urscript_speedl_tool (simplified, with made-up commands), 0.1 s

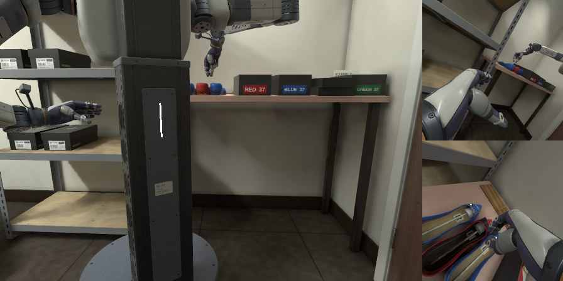R -4 -74 1296, 4 100 2, -36 0 93, 14, tips 15 32 124, 24 61 125, 6 62 125, -10 40 66, -22 39 60. L -425 90 867, 95 23 19, 10 34 -94, 96, tips 15 12 123, 21 -106 124, 4 -106 125, -13 -107 122, -28 -104 102. Base. Camera 854, 0 21 98, 100 0 0

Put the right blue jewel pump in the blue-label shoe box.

right: speedl(in_tool([0.107, 0.054, 0.021, -0.14, -0.11, -1.21]), a=5)
right: rq_move(217)
right: set_thumb([0.000, 0.000, 0.000])
right: set_index([0.000, 0.000, 0.000])
right: set_middle([0.000, 0.000, 0.000])
right: set_ring([0.000, 0.000, 0.000])
right: set_little([0.000, 0.000, 0.000])
left: speedl(in_tool([0.000, 0.000, 0.000, 0.00, 0.00, 0.00]), a=5)
left: rq_move(0)
left: set_thumb([0.000, 0.000, 0.000])
left: set_index([0.000, 0.000, 0.000])
left: set_middle([0.000, 0.000, 0.000])
left: set_ring([0.000, 0.000, 0.000])
left: set_little([0.000, 0.000, 0.000])
set_base([0.000, 0.000, 0.00])
